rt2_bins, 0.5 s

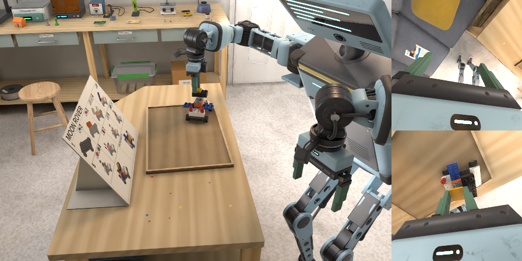R 379 -506 968, 1 0 -100, -70 -71 -1, 31. L 497 283 1080, 0 0 -100, 0 -100 0, 110. Camera 1013 703 1628, -39 -75 -54, -88 47 -2

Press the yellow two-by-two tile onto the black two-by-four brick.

0 111 113 122 129 128 139 207 128 128 128 128 128 128 0
